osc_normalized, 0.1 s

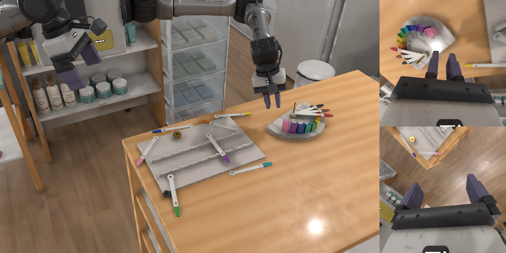R 526 -26 335, 13 31 -94, 88 -47 -3, 94. L 504 518 95, 26 17 -95, -52 -80 -29, 20. Base. Camera 1290 -50 768, -72 27 -64, 35 94 0

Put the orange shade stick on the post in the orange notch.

[0.000, 0.000, 0.000, 0.000, 0.000, 0.000, -1.00, -0.014, -0.076, -0.010, 0.079, 0.056, -0.266, 0.58, 0.000, 0.000, 0.000]
